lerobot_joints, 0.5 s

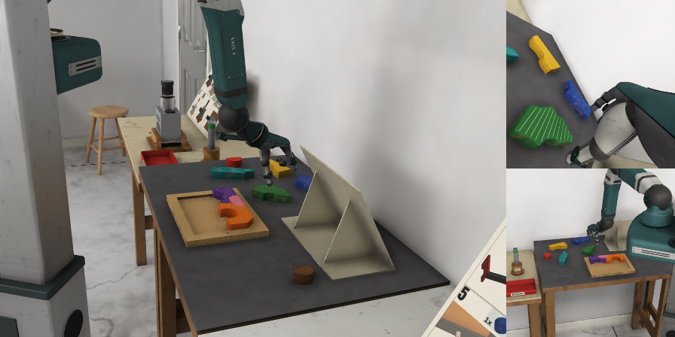R joints 47 75 97 -42 -14, 459 -424 82, 6 -28 -96, 79 -57 21, 53, tips 15 1 125, 15 93 125, 6 43 74. Torso joints 909. Base. Camera -734 -574 557, 92 18 -36, 20 -98 4
{"j1.pos": 47.4, "j2.pos": 74.7, "j3.pos": 97.0, "j4.pos": -42.1, "j5.pos": -14.2, "grip.pos": 55, "thumb_x.pos": 15.3, "thumb_y.pos": 0.5, "thumb_z.pos": 124.6, "index_x.pos": 14.9, "index_y.pos": 93.5, "index_z.pos": 125.2, "middle_x.pos": 6.2, "middle_y.pos": 43.5, "middle_z.pos": 74.3, "t1.pos": 908.5, "forward.pos": 0.0, "left.pos": 0.0, "turn_left.pos": 0.0}

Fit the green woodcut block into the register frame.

{"j1.pos": 42.8, "j2.pos": 76.8, "j3.pos": 96.0, "j4.pos": -44.0, "j5.pos": -41.8, "grip.pos": 56, "thumb_x.pos": 15.5, "thumb_y.pos": 0.3, "thumb_z.pos": 124.5, "index_x.pos": 15.0, "index_y.pos": 93.3, "index_z.pos": 125.1, "middle_x.pos": 6.3, "middle_y.pos": 43.5, "middle_z.pos": 74.4, "t1.pos": 908.5, "forward.pos": 0.0, "left.pos": 0.0, "turn_left.pos": 0.0}
